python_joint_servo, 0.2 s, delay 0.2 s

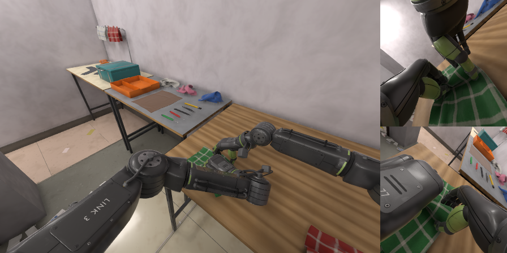R joints 77 47 -85 95 85 -49 -4, 532 -144 805, -2 3 -100, 64 77 1, 46, tips 15 16 124, 21 77 125, 4 77 125, -12 78 121, -28 80 109. L joints 77 -18 -105 73 28 -116 121, 491 -92 800, 39 27 -88, -74 -48 -47, 0, tips 16 -39 125, 22 -52 126, 3 -50 126, -12 -47 122, -28 -49 109. Torso joints 313. Base. Head 0 36. Camera 110 -3 1297, 81 0 -59, 0 -100 0
right.servo_j([1.344, 0.823, -1.476, 1.651, 1.481, -0.858, -0.063])
right.gripper.move(0.046)
right.move_thumb(0.015, 0.016, 0.124)
right.move_index(0.021, 0.077, 0.125)
right.move_middle(0.004, 0.077, 0.125)
right.move_ring(-0.012, 0.078, 0.121)
right.move_little(-0.028, 0.080, 0.109)
left.servo_j([1.344, -0.312, -1.839, 1.274, 0.493, -2.019, 2.112])
left.gripper.move(0.000)
left.move_thumb(0.016, -0.039, 0.125)
left.move_index(0.022, -0.052, 0.126)
left.move_middle(0.003, -0.050, 0.126)
left.move_ring(-0.012, -0.047, 0.122)
left.move_little(-0.028, -0.049, 0.109)
torso.move(0.313)
base.move(0.000, 0.000, 0.000)
head.move(0.000, 0.628)

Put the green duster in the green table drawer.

right.servo_j([1.337, 0.820, -1.478, 1.645, 1.478, -0.851, -0.067])
right.move_thumb(0.015, 0.017, 0.125)
right.move_index(0.021, 0.078, 0.125)
left.servo_j([1.340, -0.313, -1.842, 1.271, 0.493, -2.016, 2.112])
left.move_thumb(0.021, -0.081, 0.100)
left.move_index(0.018, -0.025, 0.113)
left.move_middle(0.005, -0.036, 0.118)
left.move_little(-0.028, -0.050, 0.109)
head.move(0.000, 0.630)
